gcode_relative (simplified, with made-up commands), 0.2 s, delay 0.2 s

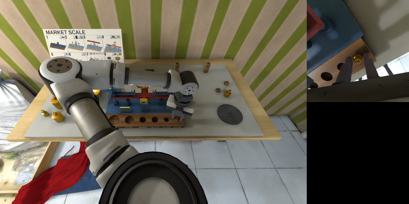R 569 -115 52, -1 0 -100, -37 -93 0, 27. Base. Head 0 52. Camera 245 0 586, 61 0 -79, 0 -100 0

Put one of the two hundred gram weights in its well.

G91 G1 X15.9 Y-29.2 Z16.3 A0.0 B0.0 C0.0 S33.3
